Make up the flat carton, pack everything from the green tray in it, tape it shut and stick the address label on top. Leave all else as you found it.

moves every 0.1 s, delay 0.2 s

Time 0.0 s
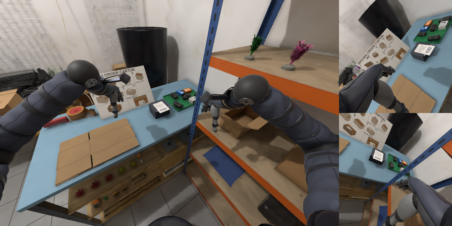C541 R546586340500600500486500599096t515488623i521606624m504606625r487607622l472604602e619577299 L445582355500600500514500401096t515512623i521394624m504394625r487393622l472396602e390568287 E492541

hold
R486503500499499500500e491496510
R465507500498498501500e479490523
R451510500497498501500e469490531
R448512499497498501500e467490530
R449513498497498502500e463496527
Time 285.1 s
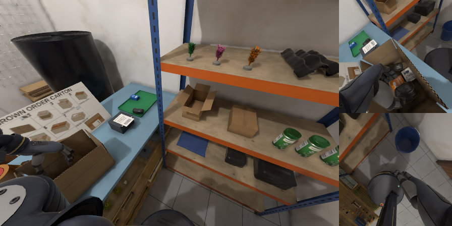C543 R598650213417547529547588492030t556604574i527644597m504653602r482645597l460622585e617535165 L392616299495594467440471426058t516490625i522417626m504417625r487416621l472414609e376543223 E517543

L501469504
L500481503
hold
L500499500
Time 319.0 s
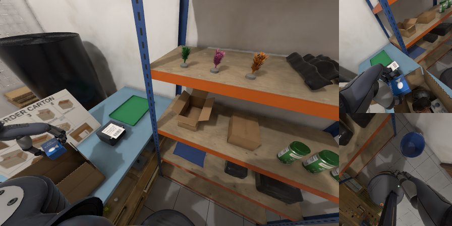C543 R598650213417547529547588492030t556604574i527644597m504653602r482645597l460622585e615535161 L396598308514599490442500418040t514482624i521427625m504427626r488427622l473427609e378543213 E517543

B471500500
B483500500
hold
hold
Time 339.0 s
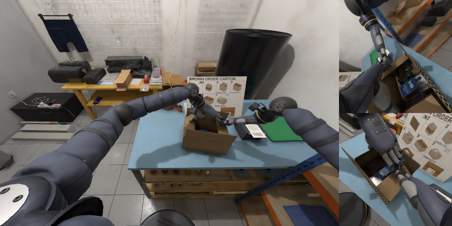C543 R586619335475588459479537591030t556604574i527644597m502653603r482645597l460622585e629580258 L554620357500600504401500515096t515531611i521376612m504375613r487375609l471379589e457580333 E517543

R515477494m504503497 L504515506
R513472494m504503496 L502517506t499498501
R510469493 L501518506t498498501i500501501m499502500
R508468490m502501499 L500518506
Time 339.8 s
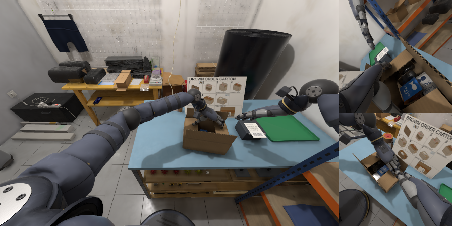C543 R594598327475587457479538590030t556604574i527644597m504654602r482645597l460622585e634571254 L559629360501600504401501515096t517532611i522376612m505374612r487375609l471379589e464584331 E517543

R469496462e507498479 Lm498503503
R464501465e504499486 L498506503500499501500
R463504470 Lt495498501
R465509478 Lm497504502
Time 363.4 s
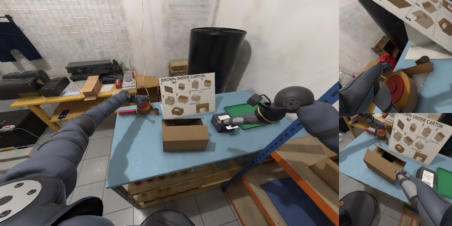C543 R566599317475587457479539590030t556604574i527644597m504653602r482645597l460622585e632573256 L454646424507599513451515414096t515528614i521380615m504379616r487379613l472382591e419587323 E517543

hold
Lt502501500
hold
L500499500
Lt500496503i500505504m500505504r500505504l500505505
Lt500495503
Li500506504m500506504r500506504l500505504
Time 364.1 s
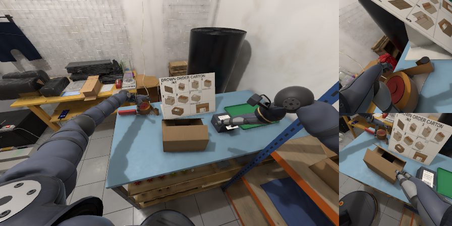C543 R566599317475587457479539590030t556604574i527644597m504653602r482645597l460622585e632573256 L454645424507599513451515414096t515527615i521380615m504379616r487379613l472382592e419586323 E517543

Li500507504m500506503r500506504l500505504
Lt500499501i500507504m500506504r500506503l500505503
Lt500498501i500506503m500505503r500506503l500505503
Lt500497502i500506503m500505503r500506502l500505503
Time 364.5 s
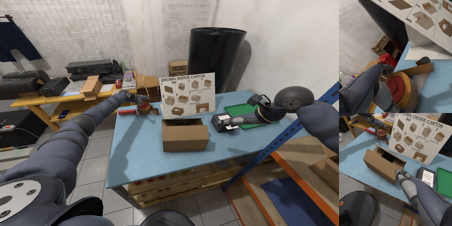C543 R566599317475587457479539590030t556604574i527644597m504653602r482645597l460622585e632573256 L454645424507599513451515414096t515522618i521388621m504387622r488387619l472389598e419586323 E517543

Lt500496502i500505502m500506502r500505502l500504503
Lt500495503i500504502m500506501r500504501
Lt500494503i500503501m500505500r500506500
Lt500499500m500505500r500505500l500501501
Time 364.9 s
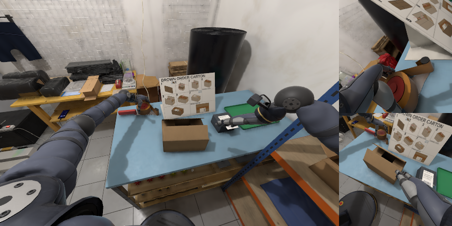C543 R566599317475587457479539590030t556604574i527644597m504653602r482645597l460622585e632573256 L454645424507599513451515414096t515519620i521394624m504393625r488394621l472395601e419586323 E517543

Lt500497501i500503501m500501500r500506500l500502501
Lt500481505i500511503m500505501l501506503
Lt500464506i499519504m500509501
Lt501451503i499525503m500513501r500506501
L500501500t501454502i499526503r500508501
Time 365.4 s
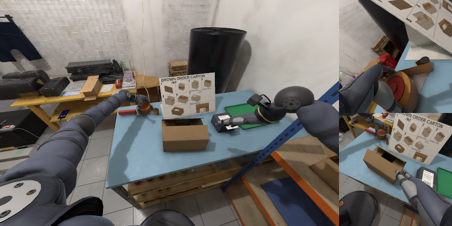C543 R566599317475587457479539590030t556604574i527644597m504653602r482645597l460622585e632573256 L454645424507599513451514414096t515516621i521397625m504397625r488401621l472399604e419586323 E517543

Lm501515501
Lt500457502i499527504
Li499528504m501517501
hold
hold
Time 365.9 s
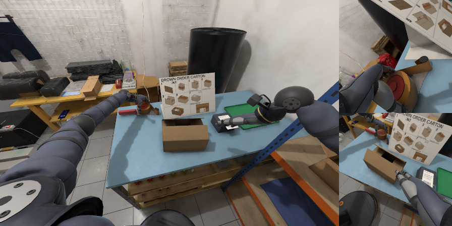C543 R566599317475587457479539590030t556604574i527644597m504653602r482645597l460622585e632573257 L454645424507599512451514414096t516512623i521396625m503395625r487399622l473402606e419586323 E517543

hold
Lt498458502i499529504m501517500r501510502
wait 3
Lt497459502r502509501
hold
hold
Ri500497503
Rt502499501i499482513m500490508r501496504l500500501
Rt506496502i497458515m500466517r502478514l502491508
Rt506495503i497449506m500446511r504454515l505472514
Rt503495504i498460495m500451500r503447504l506458507
Rt504495503i499481494m500470495r502460493l506460497
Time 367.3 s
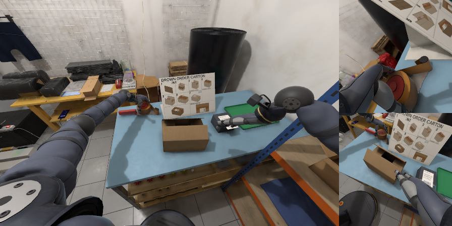C543 R566599317475587457479539590013t558602575i525622611m504638613r483637604l460620588e632573257 L454645424507599512451514414096t516512623i521396625m503395625r488398621l473402606e419586323 E517543

Ri500493496r501480493l503476493 Lt496460502i499530504m502518501
Ri500497498m500493497
Rt501499501l501497499
L500498500
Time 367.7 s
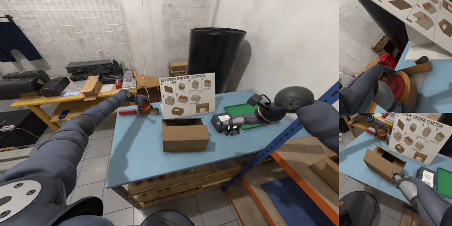C543 R566599317475587457479539590000t563596579i523582606m504588614r487581606l467572592e632573257 L454645424507599512451514414096t516512623i521396625m504395625r488398621l473402606e419586323 E517543

L500492500
L500482501
L501470501e490485501
L501468500
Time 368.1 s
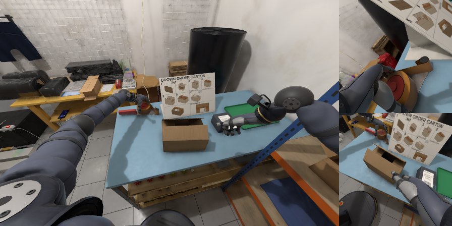C543 R566599317475587457479539590000t564595580i523580605m504584611r487579606l469569591e632573256 L454645424507599512451514414096t515512623i522396625m504395625r488398621l473402606e418586323 E517543

L500475499
R500497501502498500500 L500482494504502499500
R501493504504494500500 L498483484510506498500t499461502i497530504r501510502
R501490506506492501500 L497483476514509497500
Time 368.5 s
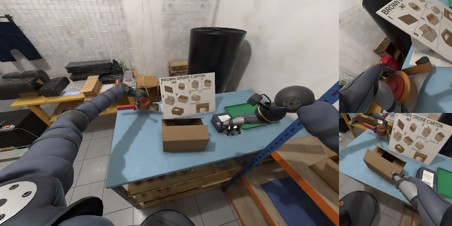C543 R566599317475587457479539590000t564595580i523580605m504584611r487579606l468569591e632573257 L454633424507599513451515414096t514512623i522396625m504395625r488398621l473402606e415580323 E517543

R501489506507491501500 L498482474515510496500
R501489506507491500500 L500482474514510496500
R501489506507491501500 L500482475514510497500
R501489506507490501500 L500483476514510497500
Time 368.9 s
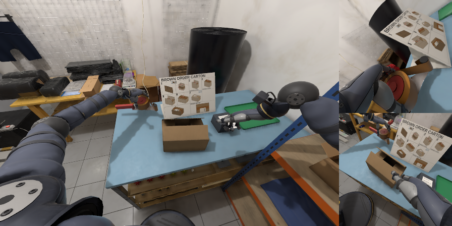C543 R567596319478589461470532590000t564595580i523580605m504584611r487579606l468569591e632572257 L454627417512595527444529423096t515512623i521396625m504395625r488398622l473402606e400580312 E517543

R500489506507490501500 L500483475515511497500
R499489507507491501500 L500483475514511498500
R499489507507491500500 L501484476514511498500
R499488506507490500500 L502484477514511498500
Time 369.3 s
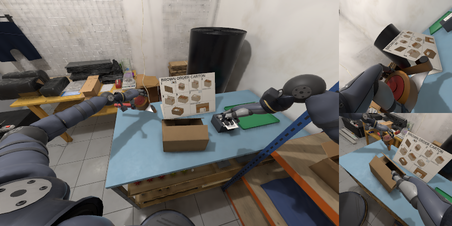C543 R567591323483593468455521587000t564595580i523580605m504584611r487579606l468569591e631572259 L454618406524585547434550444096t515512623i521396625m504395626r488398622l473402606e389580301 E517543

R498488506507490501500 L502485477514511498500
R497488507507491501500 L502484477514512498500
R497488507507491501500 L503484477514512498500e499519481
R497488507507490501500 L504484478514512498500e501517484
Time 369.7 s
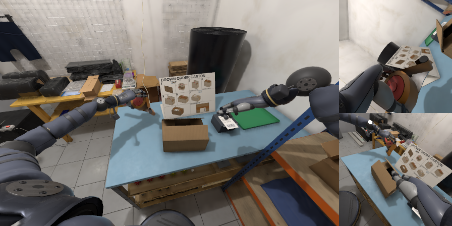C543 R566586326486596476442512581000t564595580i523580605m504584611r487579606l468569591e630571261 L456611396535573559428561467096t516512623i521396625m504395626r488399622l473402606e385586291 E517543

R497488506507490501500 L504485478513512499500t497462502r501508501
R496488506507490501500 L505485477513512499500
R495487507508490501500 L506485477513513499500e510524489
R494487507508490501500 L506485478513513498500
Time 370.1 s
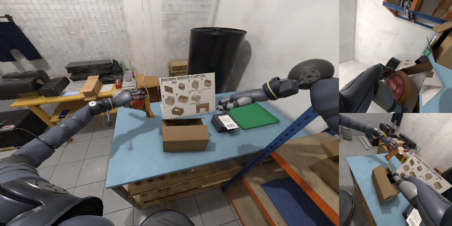C543 R565581330488598485431503572000t564595580i523580605m504584611r487579606l468569591e628570264 L458604386548559565426567494096t516512623i521396625m504396626r488399622l473402606e385594283 E517543

R494487507508490500500 L506486479513513498500
R494487507507490500500 L507486479513513499500t495462502i498531503
R493487507507489501500 L509486478513513499500
R492487507508489501500 L510485479512514499500
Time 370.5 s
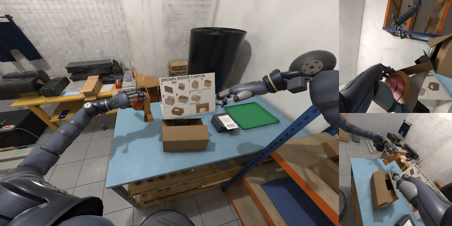C543 R563576334488599493422495562000t564595580i523580605m504584611r487579606l468569591e626570268 L461598378560546566428567518096t516512623i521396625m504396626r488399622l473402606e389603280 E517543

R492486507508490501500 L511485479512514499500
R491486507508490501500 L511485480512514498500e505503507
R490486507508489501500 L512486480511514498500
R490486507508489501500 L513486481511514499500
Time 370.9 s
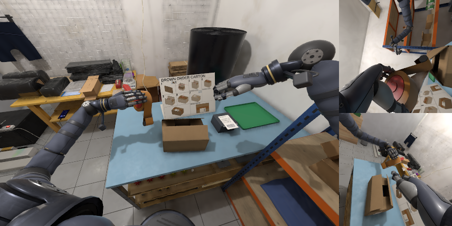C543 R559569338488599504412487545000t564595580i523580605m504584611r487579606l468569591e623568272 L466591367574532559436561548096t516512623i521397625m504396626r488399622l473402606e392606280 E517543

R489486508508489501500 L514486480511515499500t494463502r501509501
R488486508508489501500 L515486481511515498500
R487485507508489501500 L516486481510515497500
R487485507508489500500 L517486482510515497500e511500516
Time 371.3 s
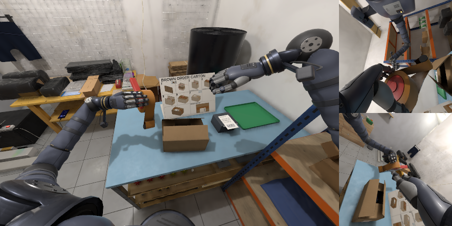C543 R554563342484598514406481528000t564595580i523580605m504584611r487579606l468569591e618567277 L472584358587521545451552570096t516512623i521396625m504396626r488399622l473402606e395607285 E517543

R486485508509489500500 L518486482510515498500
R485484508509488501500 L519487482510515498500
R484484508508488501500 L521487482509515497500
R483484508508489501500 L522487483509515496500
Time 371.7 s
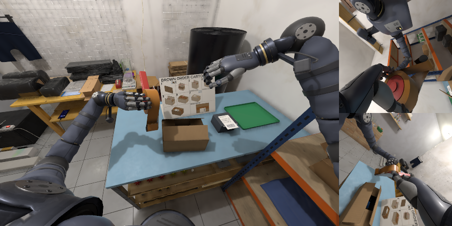C543 R548556346481595523403478508000t564595580i523580605m504584611r487579606l468569591e612564283 L480578349596512527470541586096t516512623i521397625m504396626r488399622l473402606e400608292 E517543

R482485508509489501500 L523487484509516496500
R481484508509488501500 L524488484508516496500e525499522
R481483508509488501500 L526488484508515496500e526498521
R480483508509488501500 L527488484507515495500t493463502i499531504e530499521
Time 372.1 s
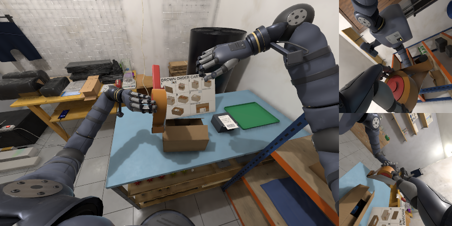C543 R540549350474591531403477488000t564595580i523580605m504584611r487579606l468569591e605560289 L490573341600505505494529595096t516512623i521396625m504396626r488399622l473402606e410609302 E517543

R479483508508489501500 L528488484507516494500e534499521
R483487506506491501500 L522491488505512496500
R492494502503496500500 L510496495503505498500
L501499498501501499500
